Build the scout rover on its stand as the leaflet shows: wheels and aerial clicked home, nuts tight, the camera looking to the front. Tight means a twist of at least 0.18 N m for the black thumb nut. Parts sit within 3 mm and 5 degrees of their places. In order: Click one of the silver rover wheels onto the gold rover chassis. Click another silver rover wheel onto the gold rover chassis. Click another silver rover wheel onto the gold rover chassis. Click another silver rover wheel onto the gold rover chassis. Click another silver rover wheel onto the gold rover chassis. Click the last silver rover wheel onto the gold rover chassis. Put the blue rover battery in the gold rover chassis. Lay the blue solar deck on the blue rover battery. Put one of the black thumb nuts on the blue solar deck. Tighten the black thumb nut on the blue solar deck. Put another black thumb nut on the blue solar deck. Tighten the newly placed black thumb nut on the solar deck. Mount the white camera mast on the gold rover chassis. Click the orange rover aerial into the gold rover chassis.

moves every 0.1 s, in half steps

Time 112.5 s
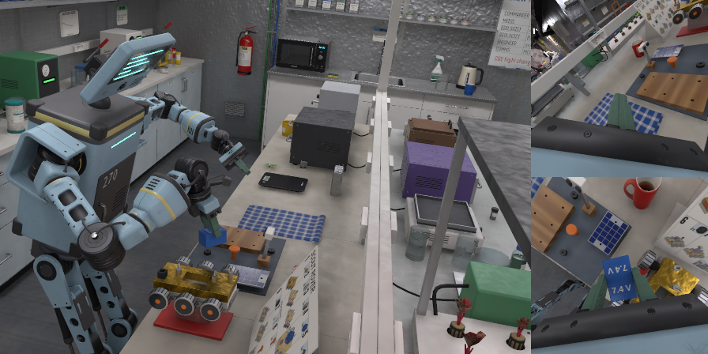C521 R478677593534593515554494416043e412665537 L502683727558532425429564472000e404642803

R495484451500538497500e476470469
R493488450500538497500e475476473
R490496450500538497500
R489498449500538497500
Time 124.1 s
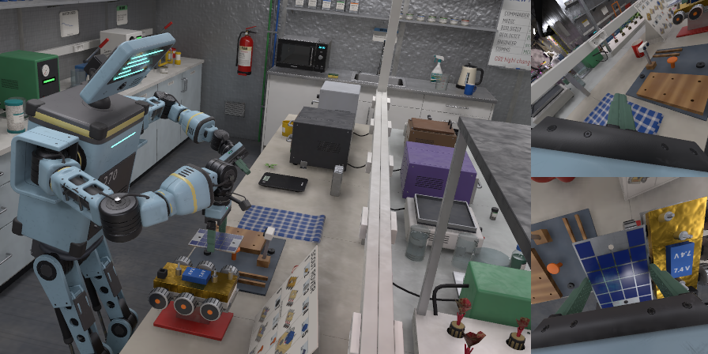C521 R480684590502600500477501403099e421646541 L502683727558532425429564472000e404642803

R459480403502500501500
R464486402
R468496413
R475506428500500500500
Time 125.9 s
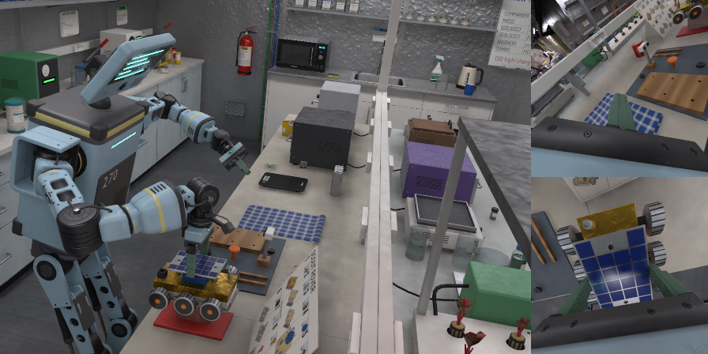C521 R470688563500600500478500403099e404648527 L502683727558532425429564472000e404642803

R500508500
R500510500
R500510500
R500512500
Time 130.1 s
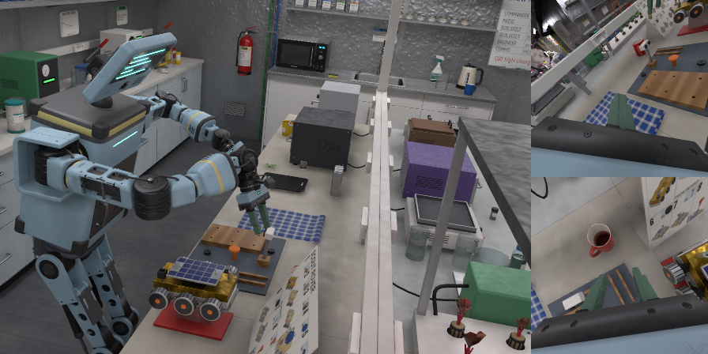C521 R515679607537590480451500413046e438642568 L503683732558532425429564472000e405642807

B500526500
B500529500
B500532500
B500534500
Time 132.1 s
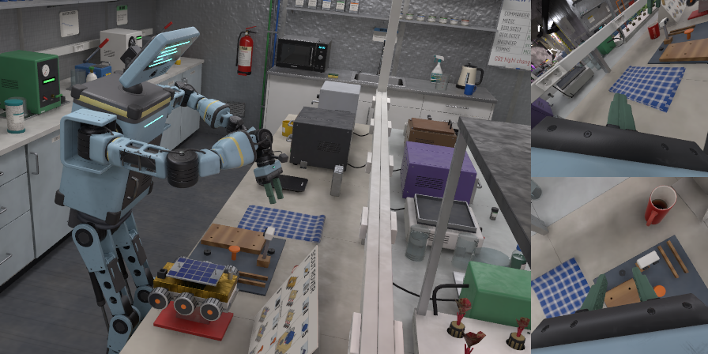C521 R528678662537590479451500413046e450642622 L515683786558532425429564472000e417642861

R490512503500502500500
R481528511498506499500
R471546515497510498500
R464560518496512495500
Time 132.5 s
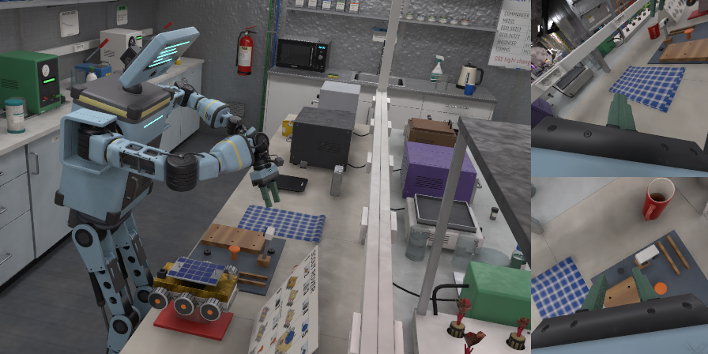C521 R524684663537590477448500415046e449645621 L515683786558532425429564472000e417642861

R467578517496516495500
R478588516496518495500
R506590509496516495500e503540525
R531584499496512495500e507532533
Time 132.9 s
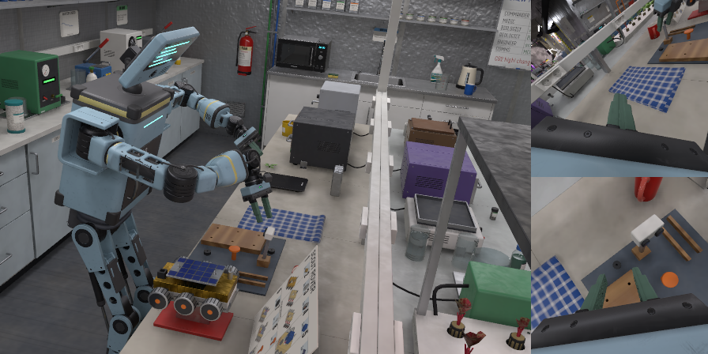C521 R520702666537588470438500422046e449655624 L515683786558532425429564472000e417642861

R542568492497510498500
R537554491498506499500
R526538492
R512528497
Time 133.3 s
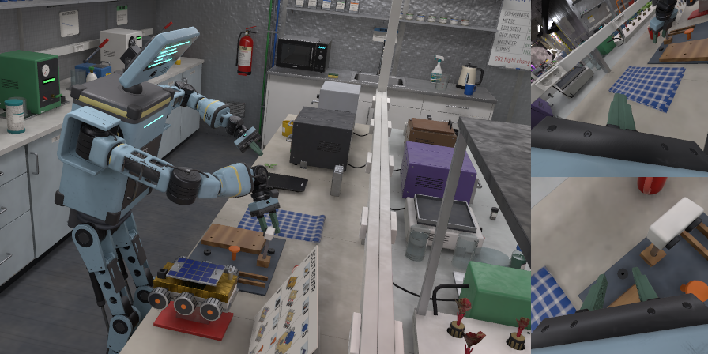C521 R528714665537587467434500425046e451660631 L515683786558532425429564472000e417642861

R506518499498500499500
R502512501
R500506500
hold
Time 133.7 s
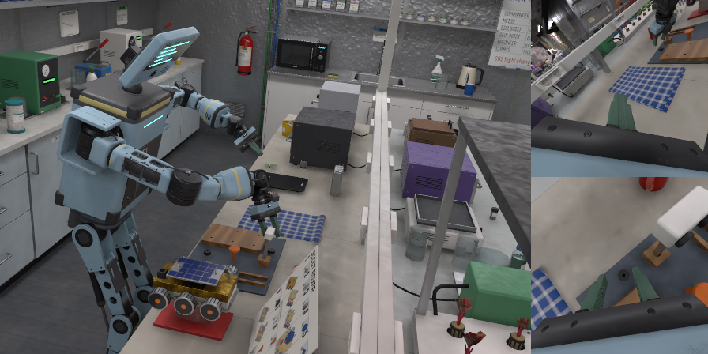C521 R529717665537587466434500425046e451662632 L515683786558532425429564472000e417642861

hold
hold
hold
R498516496
R498532493
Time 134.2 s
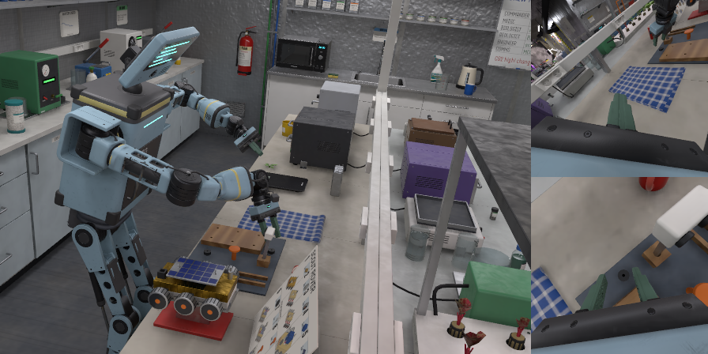C521 R529718664537587467434500425046e450662632 L515683786558532425429564472000e417642861

R498542493503502500500
R500540497
R500538497500500500500
R499532502
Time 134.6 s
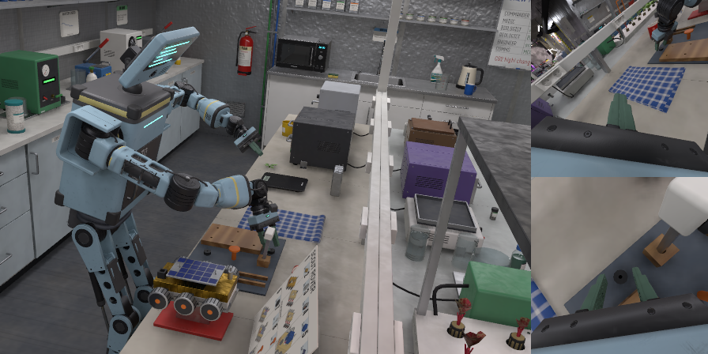C521 R528727663537587467433501426046e449667633 L515683786558532425429564472000e417642861

R500518500
R500506500
hold
R500500500500500500468
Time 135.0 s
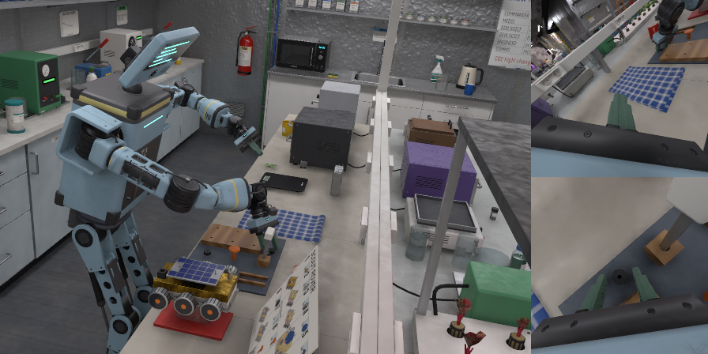C521 R528729663537587467433500426046e449668633 L515683786558532425429564472000e417642861

R500500500
hold
hold
hold
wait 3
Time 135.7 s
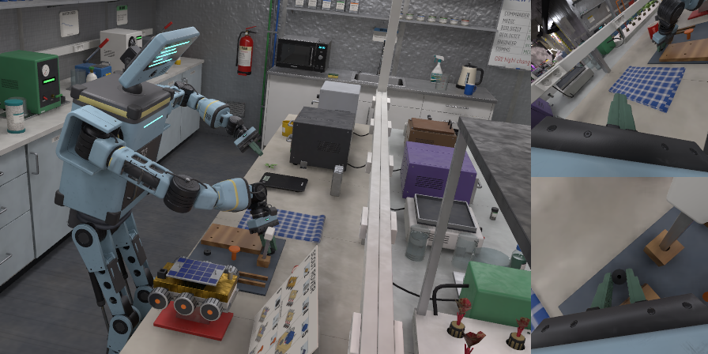C521 R528729663537587467433500426024e449668633 L515683786558532425429564472000e417642861

R500482500e505484494
R497460498
R485440486
R468434473502500501500
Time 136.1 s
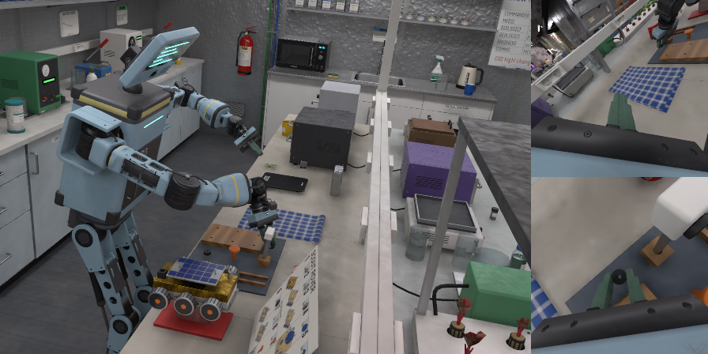C521 R527722662537587467433500426024e449664629 L515683786558532425429564472000e417642861

R448442453503500502500
R430456437504500505500e459478408
R426462426504502505500e450478404
R428462423504502505500e444478409
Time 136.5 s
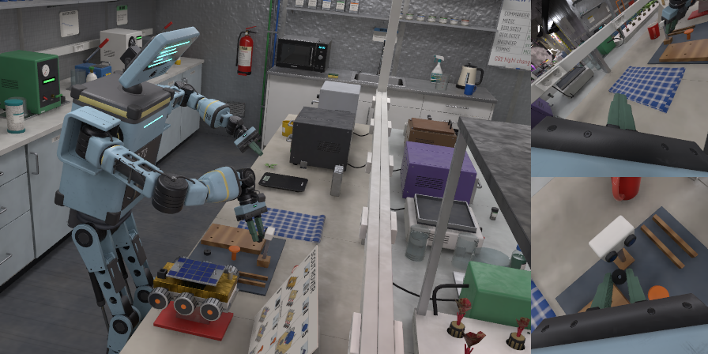C521 R514711650536588469433501425024e441659611 L515683786558532425429564472000e417642861

R432464421504500505500e437478414
R438458417504500505500e432474421
R444460412504500505500e429474428
R449460408504500505500e427474434
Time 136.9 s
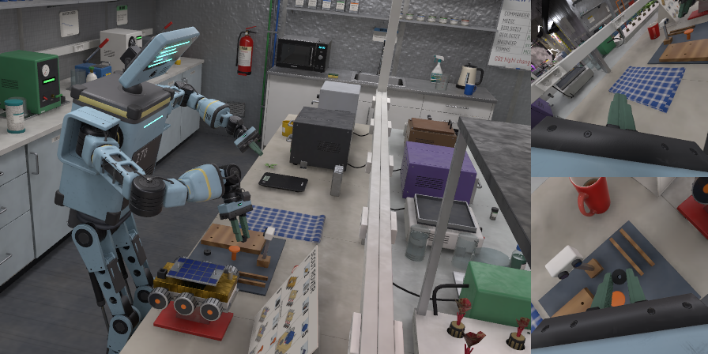C521 R500702632533590471434501425024e427654594 L515683786558532425429564472000e417642861

R455458408505500504500e427472441
R459458406506502505500e426472449
R462456405504502505500
R463456406504500505500
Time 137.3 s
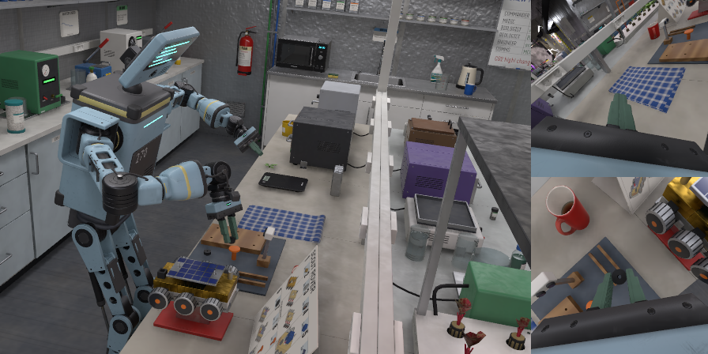C521 R491693612531592474433501426024e411648582 L515683786558532425429564472000e417642861

R464458405504500505500
R466456403505500504500
R469460403505500504500
R473462401504500505500
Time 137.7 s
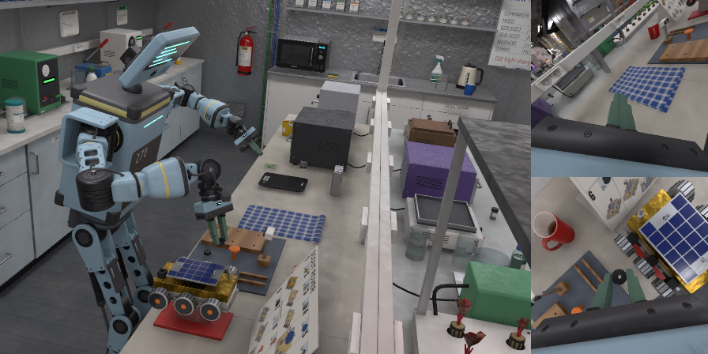C521 R484684591528593477434502425024e397644576 L515683786558532425429564472000e417642861

R482468398504500505500
R492474396e479484494
R502482406503500502500e494486498
R506492419
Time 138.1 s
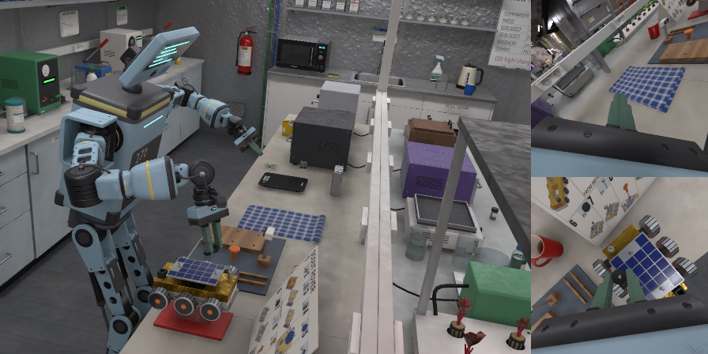C521 R482678569526595480434502425024e392641575 L515683786558532425429564472000e417642861

R509508446500500503500
R506520469
R501520488
R500514497
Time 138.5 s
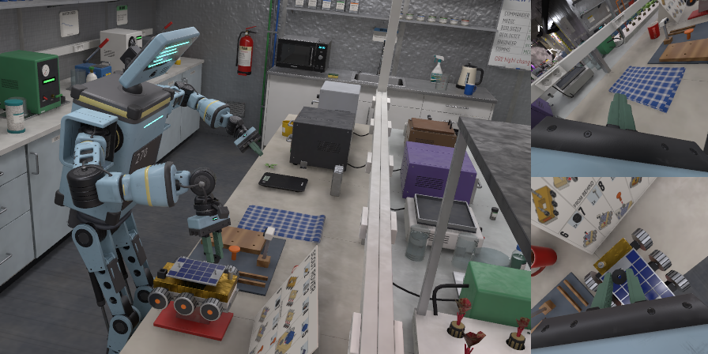C521 R483681561524595480434501425024e394642575 L515683786558532425429564472000e417642861

R500506500
hold
hold
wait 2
R505510494500498500500
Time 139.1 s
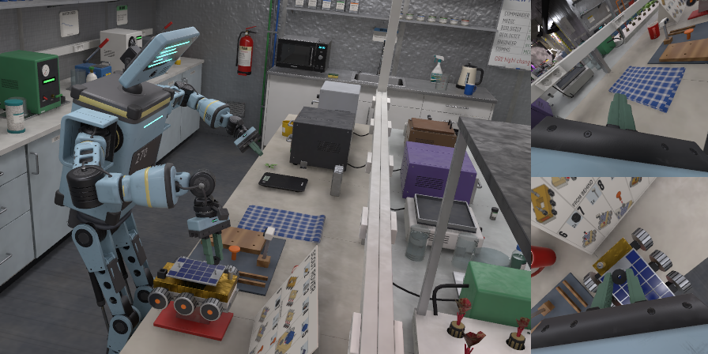C521 R483682561525595480434501425024e393642575 L515683786558532425429564472000e417642861

R507518488499498502500
R506518489499498502500
R504512495
R500508500
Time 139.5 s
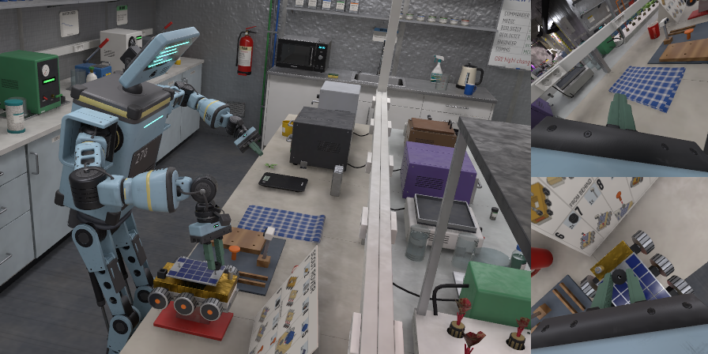C521 R485685559524595480435501424024e395643575 L515683786558532425429564472000e417642861

R499508502
hold
R498502503
hold
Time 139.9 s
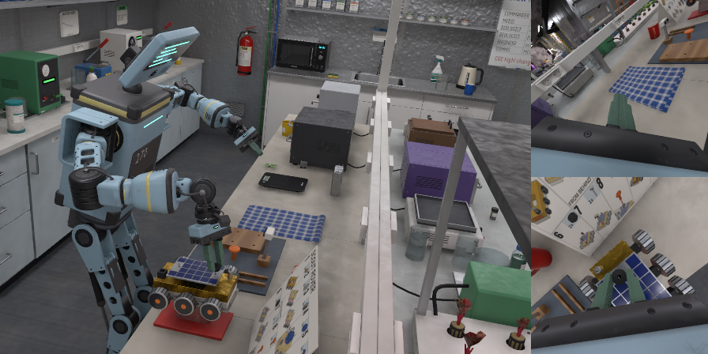C521 R484686560525595479435501424024e394643575 L515683786558532425429564472000e417642861

R496504505498500499500
R496502505493500492500
R496504505487500485500
R498504503483500479500
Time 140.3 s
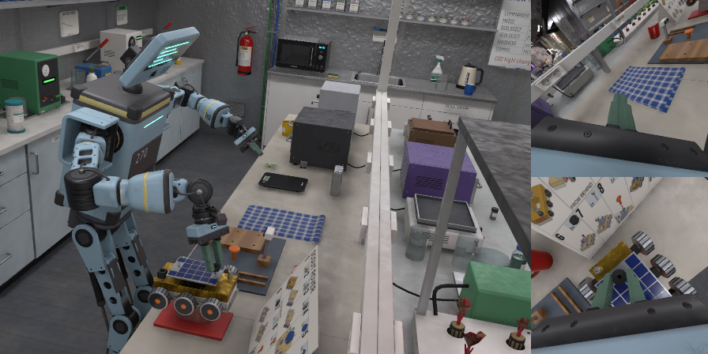C521 R484687560530592474434500425024e390644574 L515683786558532425429564472000e417642861

R499506502485500481500
R499508502491500488500
R502510501
hold
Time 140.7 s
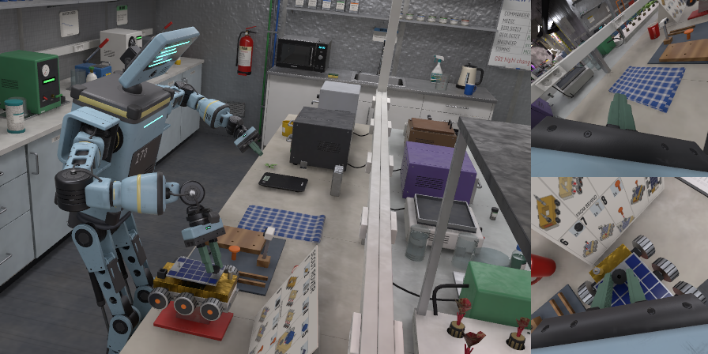C521 R484688560539586467434501425024e385644574 L515683786558532425429564472000e417642861

hold
R502502501500500500513
hold
hold
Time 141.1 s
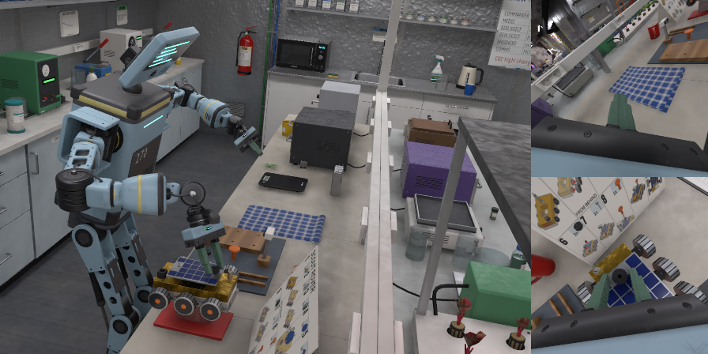C521 R484688560538586467434501425037e386644574 L515683786558532425429564472000e417642861

hold
R498500499500498500500
R498500499504496505500
R500502500507494510500
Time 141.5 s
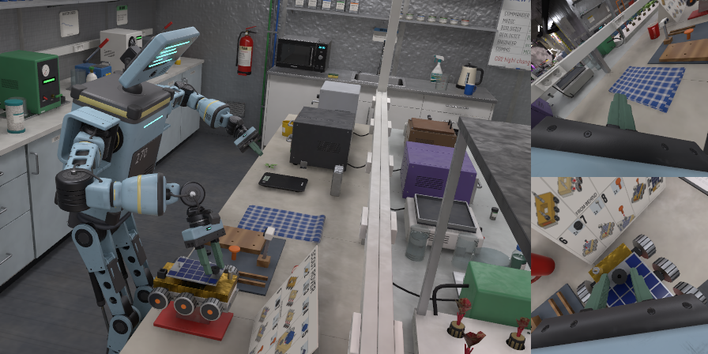C521 R484689560538587468435500424037e386644574 L515683786558532425429564472000e417642861

R502502501511490516500
R502502501514486521500
R500502500516484525500
R500504500518484526500
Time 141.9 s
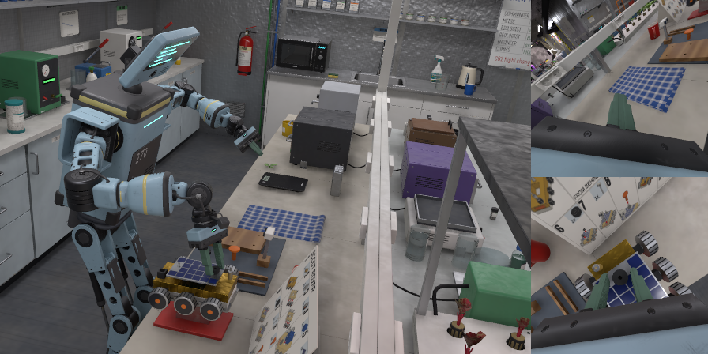C521 R484689560527594480443499418037e392644575 L515683786558532425429564472000e417642861

R502502501518484526500
R502500501517484528500
R499502502515484527500
R499502502515486524500
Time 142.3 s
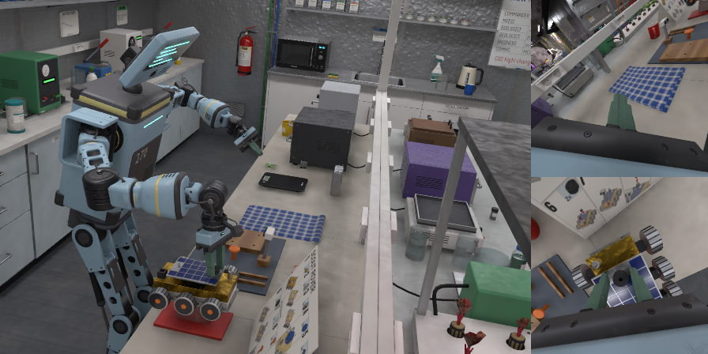C521 R484690560509599494454499411037e404644578 L515683786558532425429564472000e417642861

R497500500512490517500e538490516
R500500500507486510500
R498498499504460505500
R499502502503430502500
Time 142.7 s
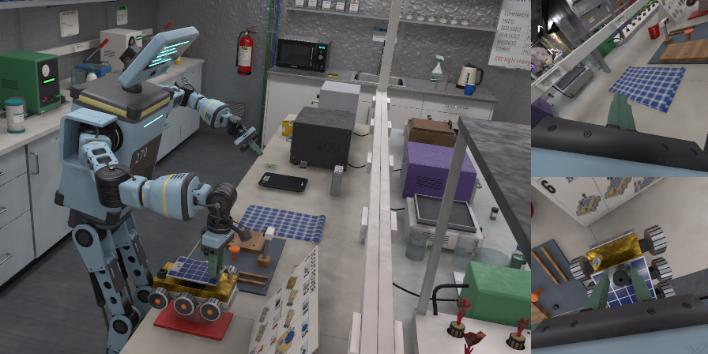C521 R484690560500600500470501405037e410643581 L515683786558532425429564472000e417642861

R500500500502414501500
R501500498500416500500
R500500500500446500500
hold
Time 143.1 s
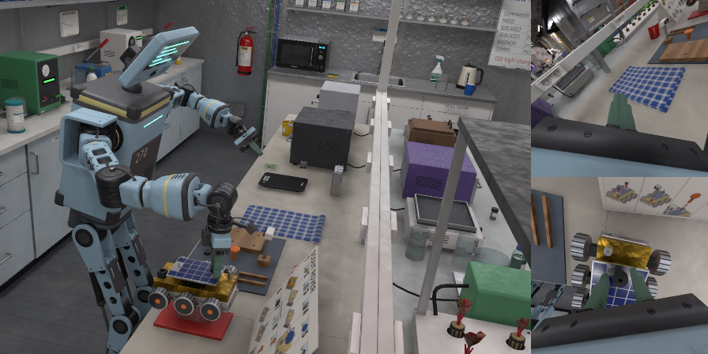C521 R484690560500600500523500403037e410643581 L515683786558532425429564472000e417642861

hold
R501502498500500500482
hold
R500500500
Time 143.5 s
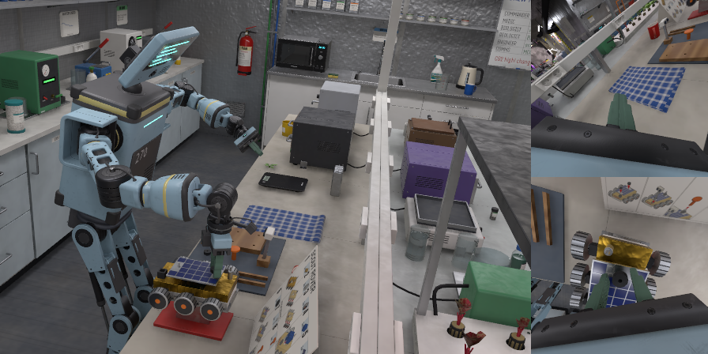C521 R484690560500600500525500403037e410643581 L515683786558532425429564472000e417642861

hold
hold
hold
hold
hold
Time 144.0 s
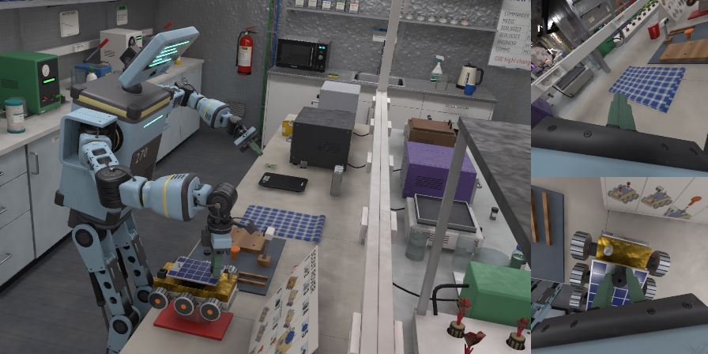C521 R484690560500600500524500403024e410643581 L515683786558532425429564472000e417642861

R499500502500508500495
R499500502500542500500e498494499
R499500502500580500500
R499500502497600500500
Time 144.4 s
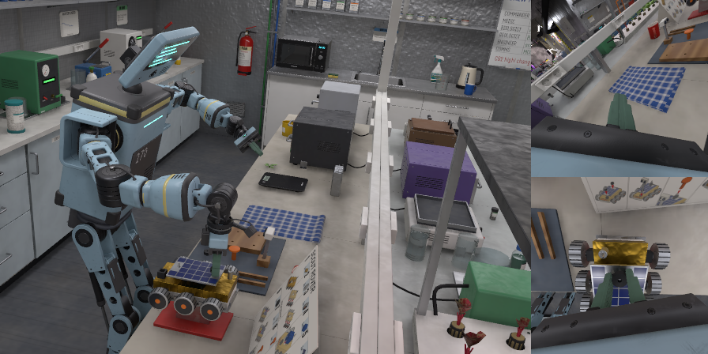C521 R484690560500600501495501400024e410642581 L515683786558532425429564472000e417642861

R500500503497604500500
R500500503496604499500
R499500504496604499500e497498498
R499500504496604499500
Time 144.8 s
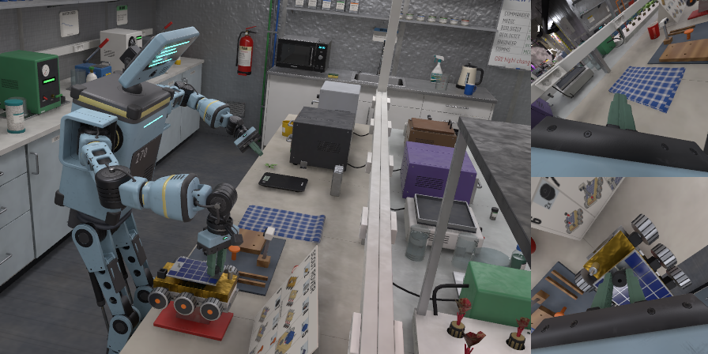C521 R484690560501600501427501431024e410643581 L515683786558532425429564472000e417642861

R499500504497604500500
R499500504497604500500
R501500506496604502500
R502500504496604502500e504498501
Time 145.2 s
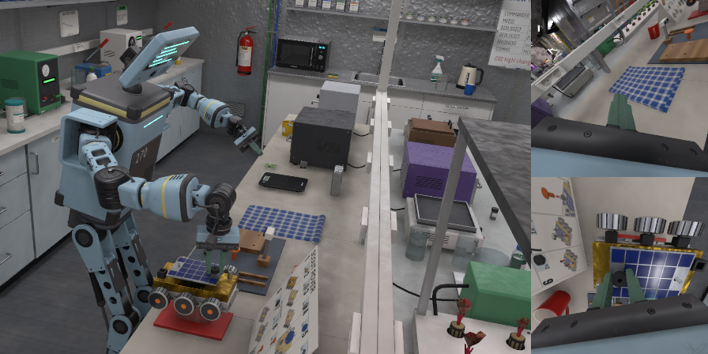C521 R484690560501600500400501501024e410644581 L515683786558532425429564472000e417642861

R502500504497602500500
R504500505497602500500
R504500505497604500500
R504500505497604500500
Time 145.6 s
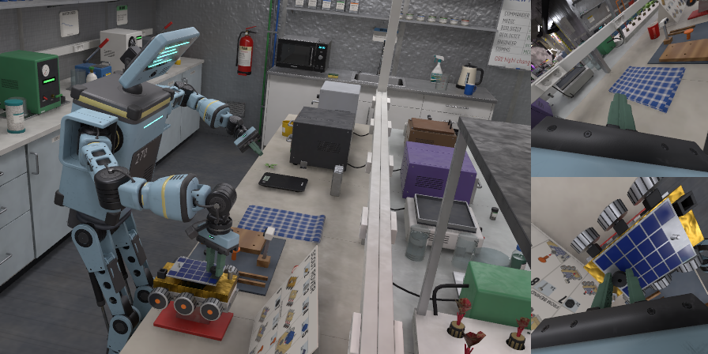C521 R483690560500600500428500569024e410644581 L515683786558532425429564472000e417642861

R505500504497604500500e503498502
R505500504497604498500
R505500504497598498500
R505500504498562499500
